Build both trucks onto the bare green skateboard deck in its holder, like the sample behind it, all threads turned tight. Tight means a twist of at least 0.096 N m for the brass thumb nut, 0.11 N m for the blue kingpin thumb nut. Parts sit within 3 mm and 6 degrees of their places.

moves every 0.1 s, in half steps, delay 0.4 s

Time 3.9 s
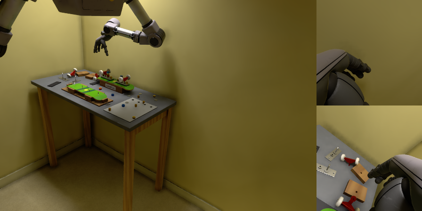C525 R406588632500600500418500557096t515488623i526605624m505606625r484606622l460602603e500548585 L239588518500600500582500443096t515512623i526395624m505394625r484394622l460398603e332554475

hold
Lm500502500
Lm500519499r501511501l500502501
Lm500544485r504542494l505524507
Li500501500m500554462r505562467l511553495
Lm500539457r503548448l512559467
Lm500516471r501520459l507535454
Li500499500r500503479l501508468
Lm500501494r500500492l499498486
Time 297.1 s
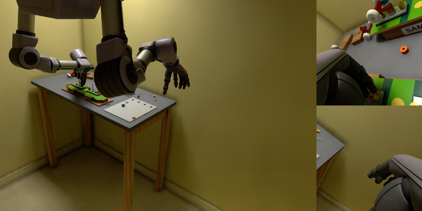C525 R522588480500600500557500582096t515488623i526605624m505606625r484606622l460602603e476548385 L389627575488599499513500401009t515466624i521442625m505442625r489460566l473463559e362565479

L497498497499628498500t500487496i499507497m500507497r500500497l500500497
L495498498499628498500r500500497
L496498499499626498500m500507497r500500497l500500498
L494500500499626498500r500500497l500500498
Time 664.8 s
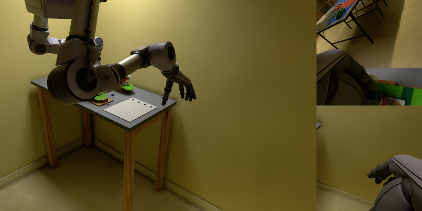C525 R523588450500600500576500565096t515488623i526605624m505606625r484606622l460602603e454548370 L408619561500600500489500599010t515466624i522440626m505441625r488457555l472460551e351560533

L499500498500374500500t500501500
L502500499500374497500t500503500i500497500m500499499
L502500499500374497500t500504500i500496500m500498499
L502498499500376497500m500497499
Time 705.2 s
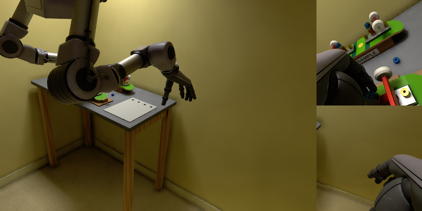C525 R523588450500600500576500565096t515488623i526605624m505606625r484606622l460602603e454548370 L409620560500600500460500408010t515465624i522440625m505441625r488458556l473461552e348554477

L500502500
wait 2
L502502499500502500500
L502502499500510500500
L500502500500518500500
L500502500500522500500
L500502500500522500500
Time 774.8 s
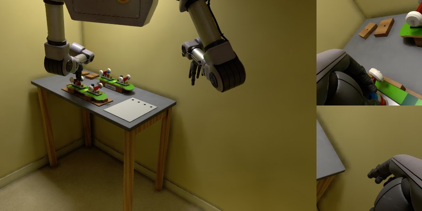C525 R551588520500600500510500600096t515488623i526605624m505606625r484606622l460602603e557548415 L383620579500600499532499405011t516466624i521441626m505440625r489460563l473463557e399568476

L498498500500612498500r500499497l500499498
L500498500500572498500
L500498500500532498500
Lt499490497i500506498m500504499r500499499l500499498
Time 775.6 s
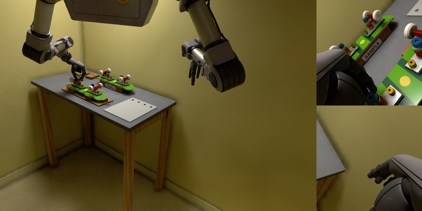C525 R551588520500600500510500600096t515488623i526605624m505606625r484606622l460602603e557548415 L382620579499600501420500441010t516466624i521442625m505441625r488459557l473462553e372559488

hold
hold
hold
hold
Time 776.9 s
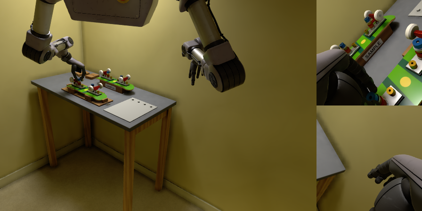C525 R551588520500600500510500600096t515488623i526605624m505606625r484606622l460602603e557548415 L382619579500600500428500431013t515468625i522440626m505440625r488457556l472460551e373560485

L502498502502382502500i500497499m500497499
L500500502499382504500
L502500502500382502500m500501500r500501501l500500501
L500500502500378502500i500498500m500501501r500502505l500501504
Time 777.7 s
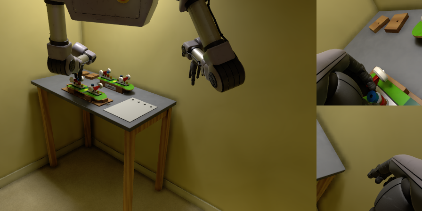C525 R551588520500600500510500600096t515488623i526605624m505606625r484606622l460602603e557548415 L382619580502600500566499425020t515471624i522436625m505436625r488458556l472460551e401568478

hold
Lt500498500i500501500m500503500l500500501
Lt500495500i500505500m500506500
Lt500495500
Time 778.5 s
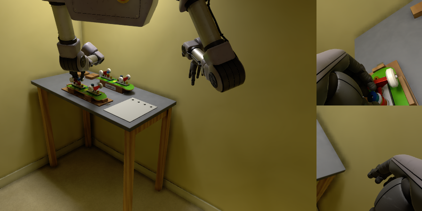C525 R551588520500600500510500600096t515488623i526605624m505606625r484606622l460602603e557548415 L382619580500600500592500460014t515468625i522439625m505440626r489460566l473462559e410567488

L501502496500612500500t501490497
L500500498500618498500r500500497l500500497
L500500498500618498500t500489497i500505499m500506498r500500497
L500500498500620498500t500488496i499506498m500507497l500500498
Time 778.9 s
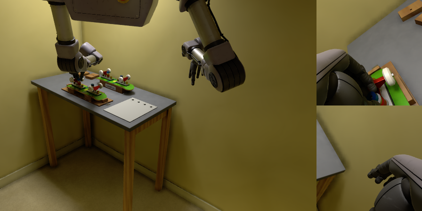C525 R551588520500600500510500600096t515488623i526605624m505606625r484606622l460602603e557548415 L382620580500600499575500434012t515467624i522439625m505440625r489460565l473462559e406568482

L500500498500618498500r500500497l500500498
L498500498500620498500r500499497l500500498
L498500498500620498500l500499498
L498498498500612498500
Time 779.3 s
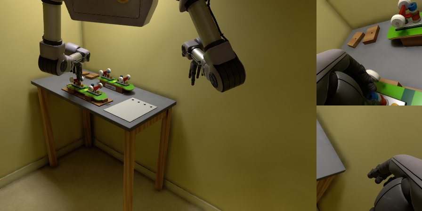C525 R551588520500600500510500600096t515488623i526605624m505606625r484606622l460602603e557548415 L382620579499600499512499401011t515466624i522440625m505440625r489460561l473462556e394568475

L500498500499574496500r500499498l500499498
L500498500499530496500
hold
Lr500499499l500499499
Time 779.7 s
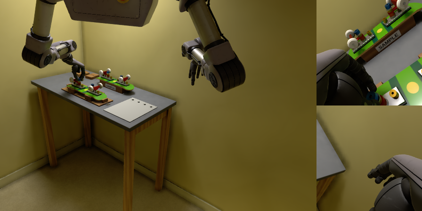C525 R551588520500600500510500600096t515488623i526605624m505606625r484606622l460602603e557548415 L382620579498600501435499424011t515466624i522440625m505441625r488459558l473462553e375562481

hold
hold
L500500500t500491497i500504499m500505498
L500500500500492502500t500497499i500501499m500502499
L500500500500454502500t500501500i500499500m500499500
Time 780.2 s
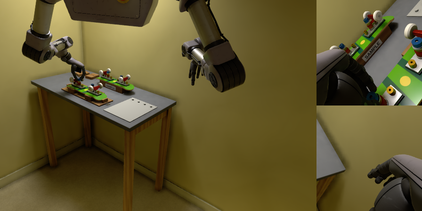C525 R551588520500600500510500600096t515488623i526605624m505606625r484606622l460602603e557548415 L382620579500600500420500440011t515466624i522440625m505441625r488458556l472461551e372559488

L502500498500410500500
L502500498500388500500i500499500m500499500
L502500500500382500500t500501500i500499500
L502500502500380500500t500502500i500498500m500499499
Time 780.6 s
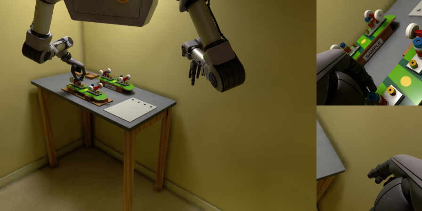C525 R551588520500600500510500600096t515488623i526605624m505606625r484606622l460602603e557548415 L382620579499600500423500436013t515467624i522439625m505440625r488457556l472460551e372559488

L502500502502382502500t500502500
L500500502500380502500m500499500
L502500502500380502500m500498500r500501502l500501502
L500498502499380504500r500501505l500501504
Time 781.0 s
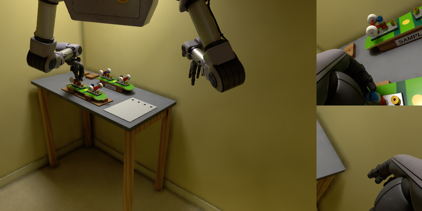C525 R551588520500600500510500600096t515488623i526605624m505606625r484606622l460602603e557548415 L382619579501600499500499400016t515469624i522437625m505438625r488457556l472460551e387566475

L500500502499390504500t500501500r500501505l501502505
L500498502499426504500i500499500r500501506l500501505
L500498502500468502500r500501505l500501504
Lr500501504
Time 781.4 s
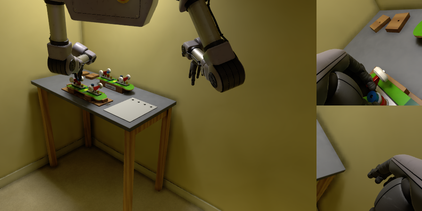C525 R551588520500600500510500600096t515488623i526605624m505606625r484606622l460602603e557548415 L382619580502600500567499425019t515470624i522436625m505436625r488458557l473461552e401568478

hold
L500502500t500499500m500501500l500500501
L500504498t500496500i500503500m500504500r500500501
L500504498498502502500m500504500
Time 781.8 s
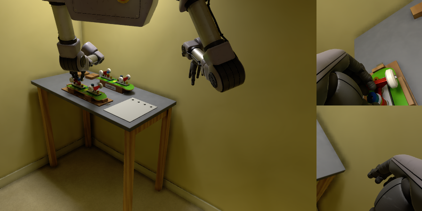C525 R551588520500600500510500600096t515488623i526605624m505606625r484606622l460602603e557548415 L382619580500600500592500460020t515471624i522435625m505436625r489460565l473463559e410567488

L500504498t500496500i500503500m500504500
L500502500500510500500t500496500i500499500m500504500
L500502500500546500500t500502500m500505500
L500502498500588500500t501497499i500501500m500501499
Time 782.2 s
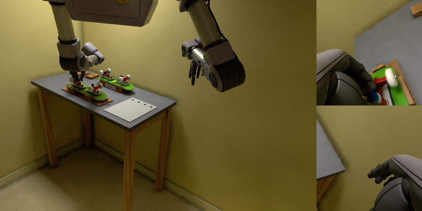C525 R551588520500600500510500600096t515488623i526605624m505606625r484606622l460602603e557548415 L382620580500600500592500460015t515468624i522437625m505439625r489460566l473463560e410567488

L501502496500614500500t501492497i500504499m500502498r500500498l500500498
L502500498500618498500t501486496i499506499m500503498r500500497
L500498500500620498500t500489497m500504498r500500497l500500497
L500498500502620498500m500505498r500500497
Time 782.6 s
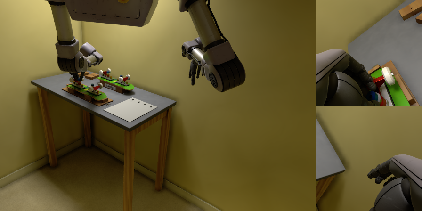C525 R551588520500600500510500600096t515488623i526605624m505606625r484606622l460602603e557548415 L382620580499600499575500433013t515468624i522437625m505442625r489460566l473463560e406568482

L502498498502620498500i500506498r500500497l500500498
L502500498500620498500r500500497l500500498
L500500500498620500500r500500497l500500498
L498498500498612498500
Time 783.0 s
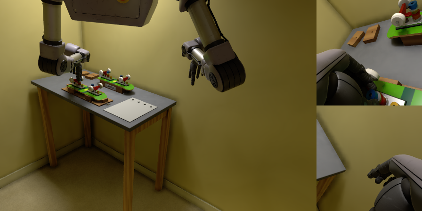C525 R551588520500600500510500600096t515488623i526605624m505606625r484606622l460602603e557548415 L382620579499600499513499401011t515465624i522438625m505441625r489460563l473463557e394568475

L500498500500574498500r500499497l500499498
hold
L502500498498506498500t501492498i500504499m500503499r500499498l500499498
Lt501494498i500503499r500499499
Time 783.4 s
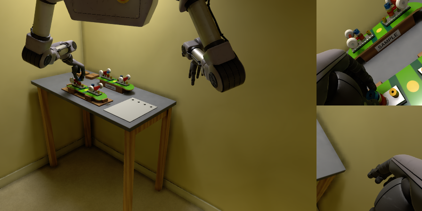C525 R551588520500600500510500600096t515488623i526605624m505606625r484606622l460602603e557548415 L382620579498600501435499424010t515465624i522438625m505441624r489460559l473463554e375562481

Lt501492498i500504499r500498499l500499499
Lt501493498i500503499m500503499r500499500
Lt500498500i500501500m500501500r500501500
L500500498500490500500t500501500i500499500m500499500l500501501
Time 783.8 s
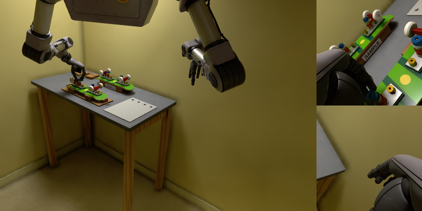C525 R551588520500600500510500600096t515488623i526605624m505606625r484606622l460602603e557548415 L382620579500600501420500441011t515466624i522438625m505441625r488458556l473461552e372559488

L502500498500452502500
L505502497500412502500t500501500i500499500m500499500
L507500497500390500500t500501500i500499500m500499500
L504500501500380500500t500502500i500498500m500498500
L502500502502380500500i500499500m500499499
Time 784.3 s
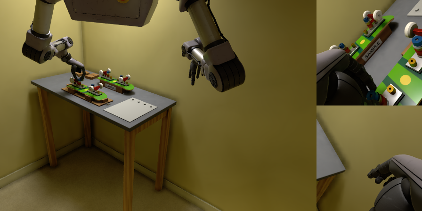C525 R551588520500600500510500600096t515488623i526605624m505606625r484606622l460602603e557548415 L382620579500600501423500436014t515467624i522437625m505440625r488458556l473461552e373560485

L502500502502378502500i500501500
L500500500500378502500t500501500i500501500m500499500r500501503l500500501
L499498504500378502500m500498500r500501505l500501504
L499498504499378504500t500501500r500501506
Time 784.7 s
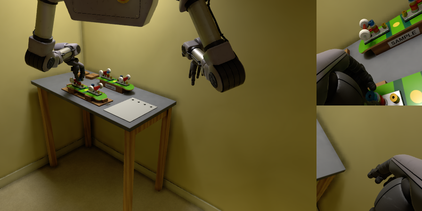C525 R551588520500600500510500600096t515488623i526605624m505606625r484606622l460602603e557548415 L383620579500600499478499403017t514468624i522436625m505437626r488459556l473462552e382565476

L502498502499386504500i500499500m500499500r500500505l500500504
L500498502499426504500r500500504l500500503
Lt501501500r500500503
L498502498500494502500
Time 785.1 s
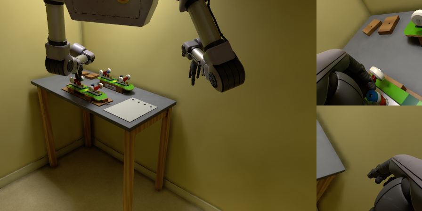C525 R551588520500600500510500600096t515488623i526605624m505606625r484606622l460602603e557548415 L383620579501600499558499419018t514470624i522436625m505436625r489460559l473462554e402568478

Lr500500501l500500501
hold
Lt500499500i500502500m500501500
L500498502500502500500t500495500i500505500m500504500
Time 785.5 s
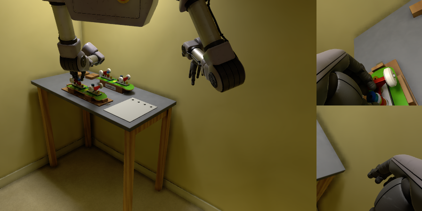C525 R551588520500600500510500600096t515488623i526605624m505606625r484606622l460602603e557548415 L383620579500600499592500460020t515471624i522435625m505436625r489460565l473463559e410567488

hold
L500500502500502500500t500496500i500505500m500504500
L500500500500510500500t500501500i500501500m500504501
L500502500500548500500m500502501
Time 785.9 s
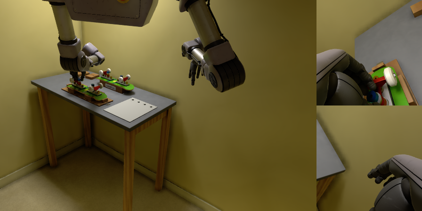C525 R551588520500600500510500600096t515488623i526605624m505606625r484606622l460602603e557548415 L383620579499600500592500460019t515470624i522436625m505436625r489460566l473463559e410567488

L500502498498588500500t501494498i500503499m500501499
L501502496500612500500t501488497i500506498m500502497r500500497l500500498
L501500496500618498500t501486496i499508497m500505497
L500498498500620498500r500500497l500500497
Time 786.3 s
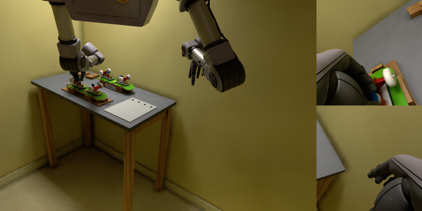C525 R551588520500600500510500600096t515488623i526605624m505606625r484606622l460602603e557548415 L383620580500600500589500455014t515469625i522439626m505440626r489460566l473463559e410567487

L498498498500618498500t500489497r500500497
L498498498502618498500l500500498
L498498498500618498500r500500497l500500498
L498500498500618498500
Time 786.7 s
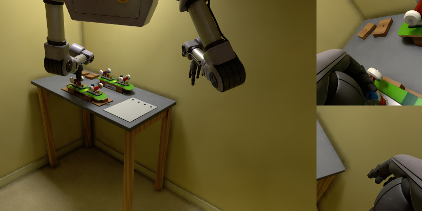C525 R551588520500600500510500600096t515488623i526605624m505606625r484606622l460602603e557548415 L383620579499600499532499405010t516466624i522440625m505441625r489460563l473462558e399568476

L500498500500610498500r500499497l500499498
L500496500500574498500
Lr500499498l500499498
L500498500498506498500
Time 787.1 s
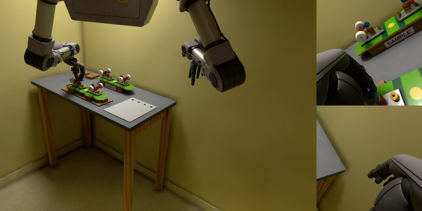C525 R551588520500600500510500600096t515488623i526605624m505606625r484606622l460602603e557548415 L383620579498600500452499412010t515466624i522440625m505441625r489460559l473462555e379564477

Lt500491497i499507498m500504498r500499499l500499498
Lt500493498i500506499m500503499r500498499
Ll500499499
hold
